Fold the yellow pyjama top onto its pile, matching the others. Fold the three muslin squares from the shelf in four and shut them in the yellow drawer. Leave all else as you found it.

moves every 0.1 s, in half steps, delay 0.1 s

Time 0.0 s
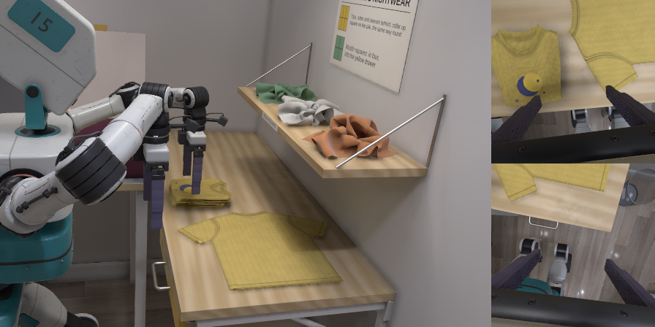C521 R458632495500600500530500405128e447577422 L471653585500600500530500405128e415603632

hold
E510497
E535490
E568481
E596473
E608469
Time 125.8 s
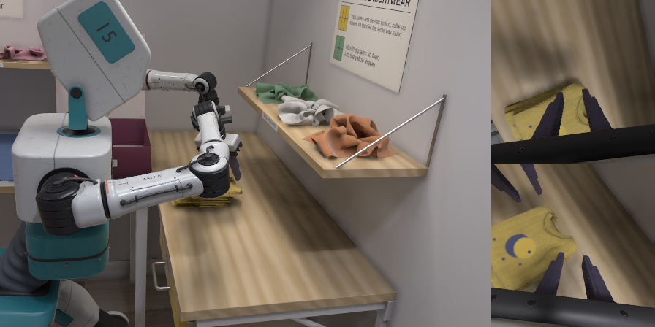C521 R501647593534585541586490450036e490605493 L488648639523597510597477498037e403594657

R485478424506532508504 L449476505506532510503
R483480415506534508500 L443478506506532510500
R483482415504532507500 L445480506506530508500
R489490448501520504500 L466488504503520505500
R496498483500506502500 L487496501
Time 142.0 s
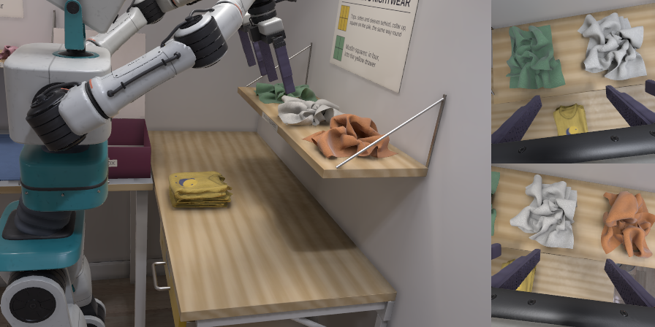C521 R529566559536593509525500403128e481533488 L515566610536593510526500403128e428530635

R517524515501508496500 L511512507502500492500
R517526515501510496472 L511512505502502492481
R517526515501510496500 L511512505502500492500
R517526513501510496480 L509510506502500492488
R516526510501508496500 L509510506502500492500
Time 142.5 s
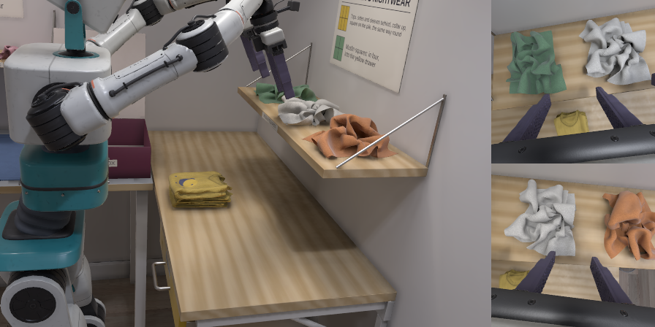C521 R533572562540591507517500402070e481536492 L517569612542590512526500403090e426532638

R516526510501508496494 L509512504500500492487
R518528511 L511512507502500492500
R518532511500502498494 L511510507502500492488
R518534511 L511510505502500492500
R516532508500500500494 L511512505502500492487
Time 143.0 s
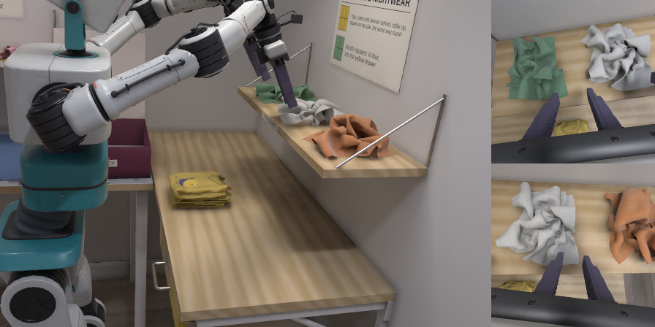C521 R538581566542590505512500401038e482541495 L520572614550586513526500403053e424534641

R513528507 L509512506502500492500
R509526506 L509510506502500492500
R503522503 L505506503
R500518500
R500514498
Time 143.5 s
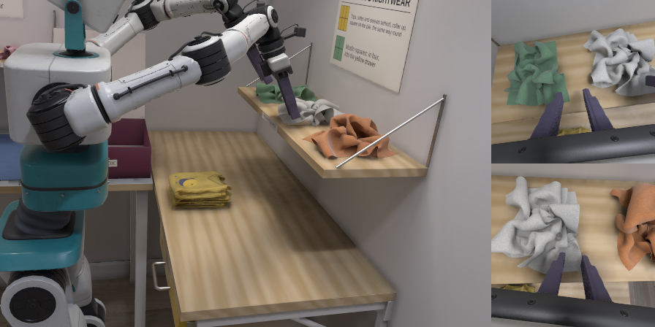C521 R541588567542591505512500401032e484544496 L523574615554583515526500403040e423536643

R500512498
R500508500
hold
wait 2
R500502500
R500508500
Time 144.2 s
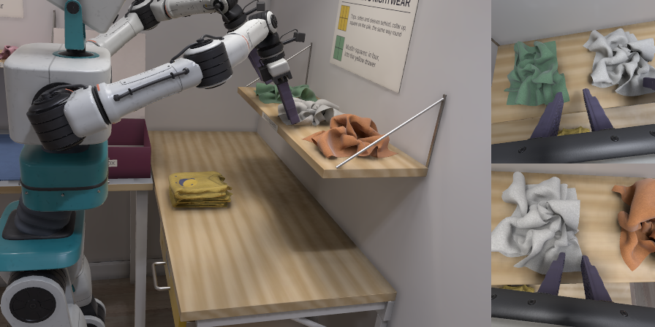C521 R541590567542590505512500401032e484545495 L522574615554583515526500403040e423536643

R500510500
R500508500
R500504500
R500504500
hold
R500506500
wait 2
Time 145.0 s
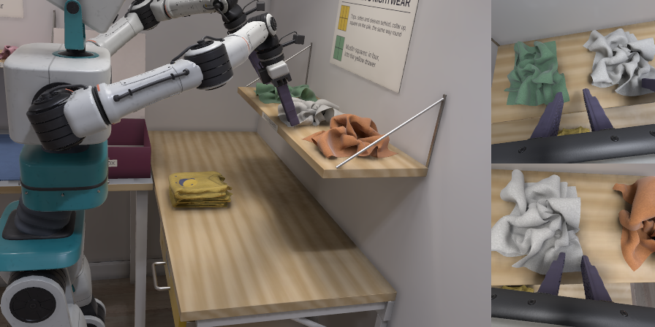C521 R541592567543590505512500401032e485545495 L522574615554583515526500403040e423536643

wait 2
R500506502500500500493
R501506504
R500506508500500500490
R499506510
R499506510500500502490
R500506508501498502490
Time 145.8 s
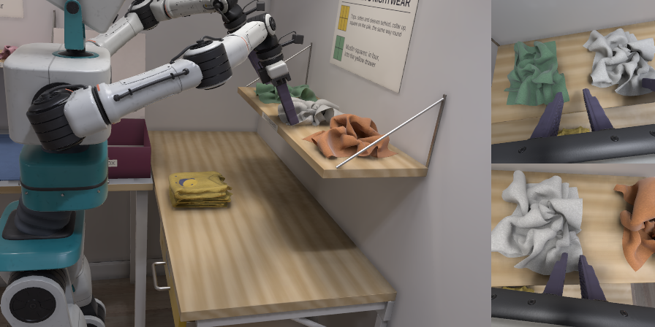C521 R541592568543590505511500401012e484546497 L522574615554583515526500403040e423536643

R498506508502498500497
R498506508500500500500
R499506510500500502495
R499506510500500502495
R500508508
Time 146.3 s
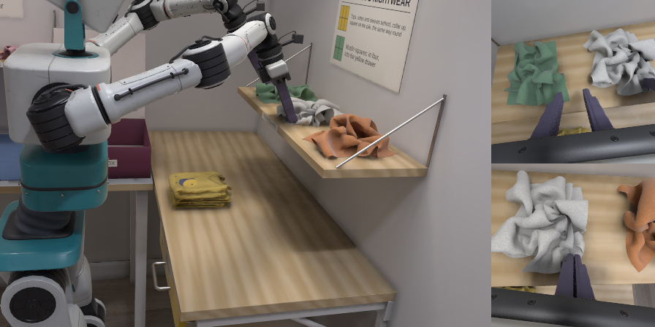C521 R541592570543590505512500401002e483546499 L522574615554583515526500403040e423536643

R499506504
hold
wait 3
R498500501 L502504499
R494494499 L505506497500500500497
R493490496 L506508493
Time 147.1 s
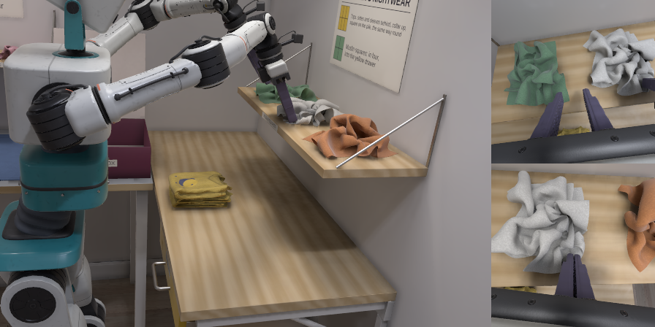C521 R540591570543590505512500401002e483546499 L523574615554583515526500403040e423536643

R494486492 L507508489
R494486490500496498500 L509508488
R493486486500494498500 L512510487
R494486482500492500500 L513512483500500498500
R495488478500492500500 L515512481501500496496
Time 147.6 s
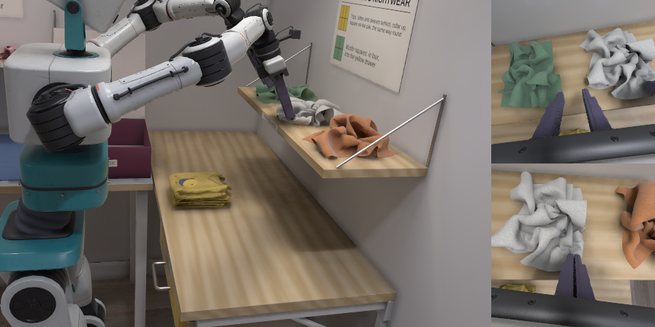C521 R538588568543590507515500401002e484543493 L525577612554583515526500403037e426536641

R495488472500492500500 L519514476499500496500
R496488468500492500500 L522516471500500494500
R497488462500494500500 L524516471
R496488460500494500500 L523518473501502496497
R496488458500492500500 L522518477501500496500
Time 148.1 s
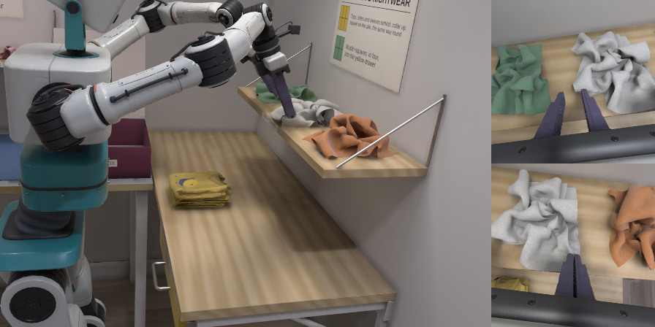C521 R537584559543590510522500402002e487541481 L531581605558580515526500403030e432537637

R498490458500492500500 L521516483501500496500
R499494473 L519516488501500496500e511500488
L516518494
R500500500500500500500 L515516498
L515518500
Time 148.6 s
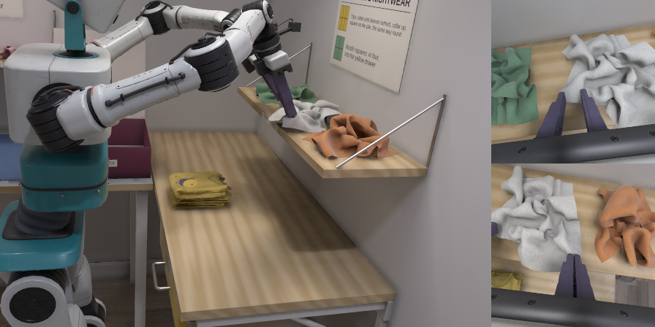C521 R537583552543589512526500403002e487541474 L536586601560579516526500403030e435538634

L515518498
L515516500
L508510502
L502504500
hold
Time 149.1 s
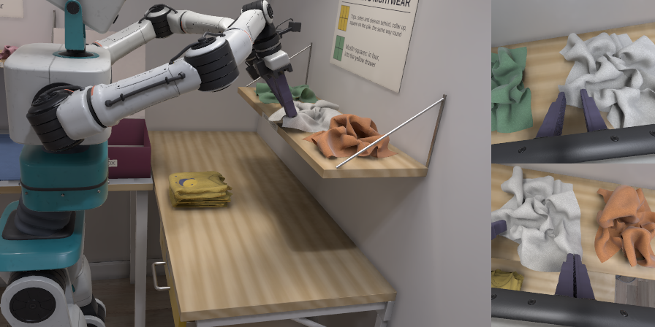C521 R537583552543589512526501403002e487541474 L539590601560579516526500403030e437540633

hold
L492492498500500498504
L484484498501500494507
L480480497502500492500
L481482495501500494509
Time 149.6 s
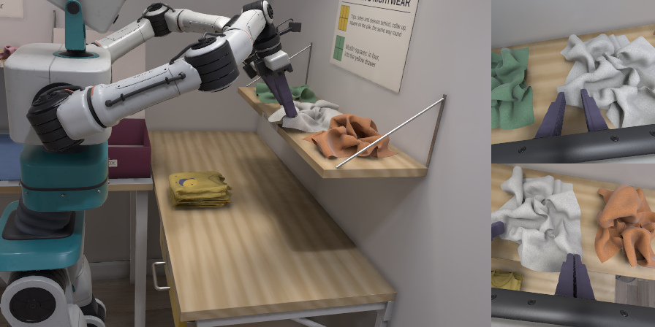C521 R537583552543589512526501403002e487541474 L536587601563576516526500403037e435539635

L480482497501500494500
L480482497501500494504
L480482497501500494500
L483484496501500494500
L488492497
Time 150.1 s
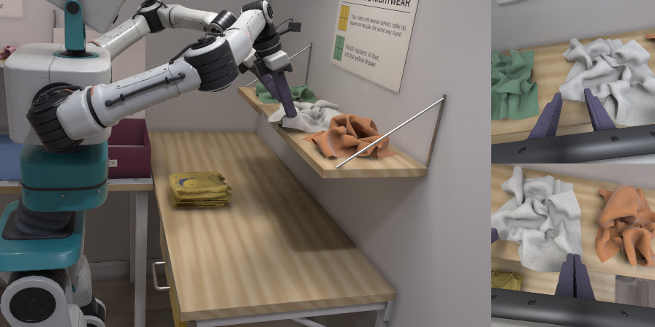C521 R537583552543589512526501403002e487541474 L531582599567572518526500403045e430536638

hold
hold
hold
L515504500501500502497
L529508499501500502494
L531510500500500502500
